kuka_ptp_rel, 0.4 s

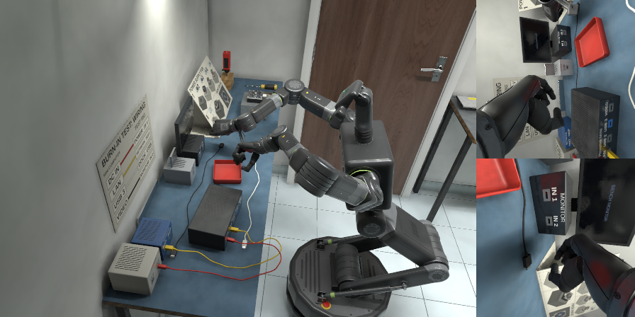R joints 113 36 -106 91 40 -75 34, 682 -262 70, 24 -67 -70, 95 31 3, 1, tips 18 35 106, 18 59 108, 6 43 74, -10 40 66, -21 39 60. L joints 150 34 -117 121 68 -65 35, 532 126 195, 48 48 -74, -71 71 0, 10, tips 17 -29 106, 18 -64 108, 7 -44 74, -10 -40 66, -21 -39 60. Torso joints 152. Base. Camera 386 1220 1112, 11 -78 -62, -99 -15 2

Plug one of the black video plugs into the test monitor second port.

R: PTP_REL {A1 -1.48, A2 -7.62, A3 0.68, A4 -9.49, A5 3.64, A6 -11.62, A7 7.67}
R: GRIP(0.0)
L: PTP_REL {A1 -0.25, A2 -0.06, A3 -0.14, A4 0.02, A5 -0.26, A6 0.09, A7 0.18}
L: GRIP(9.7)
SET_torso({t1 1.2})
